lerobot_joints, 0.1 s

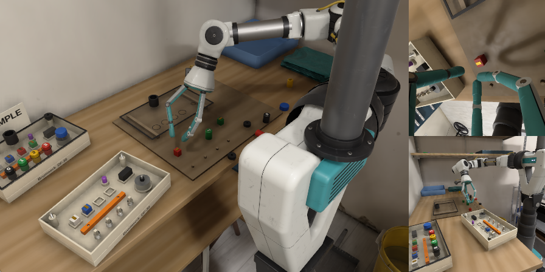R joints 94 64 -98 110 -68 66 0, 447 -126 76, -6 48 -87, -78 -57 -26, 16, tips 0 -29 200, 6 3 200, -6 4 200. Torso joints 319. Base. Camera -127 376 711, 54 -55 -64, -71 -70 0
{"j1.pos": 93.8, "j2.pos": 64.3, "j3.pos": -98.3, "j4.pos": 109.8, "j5.pos": -68.2, "j6.pos": 65.6, "j7.pos": -0.5, "grip.pos": 9, "thumb_x.pos": 0.0, "thumb_y.pos": -29.3, "thumb_z.pos": 199.6, "index_x.pos": 6.1, "index_y.pos": 3.2, "index_z.pos": 200.1, "middle_x.pos": -5.8, "middle_y.pos": 3.7, "middle_z.pos": 199.8, "t1.pos": 318.8, "forward.pos": 0.0, "left.pos": 0.0, "turn_left.pos": 0.0}

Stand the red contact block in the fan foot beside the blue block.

{"j1.pos": 97.7, "j2.pos": 57.9, "j3.pos": -97.5, "j4.pos": 110.1, "j5.pos": -76.1, "j6.pos": 73.2, "j7.pos": -11.9, "grip.pos": 9, "thumb_x.pos": 0.0, "thumb_y.pos": -29.2, "thumb_z.pos": 199.6, "index_x.pos": 5.5, "index_y.pos": 2.8, "index_z.pos": 199.9, "middle_x.pos": -5.1, "middle_y.pos": 3.6, "middle_z.pos": 199.7, "t1.pos": 318.7, "forward.pos": 0.0, "left.pos": 0.0, "turn_left.pos": 0.0}
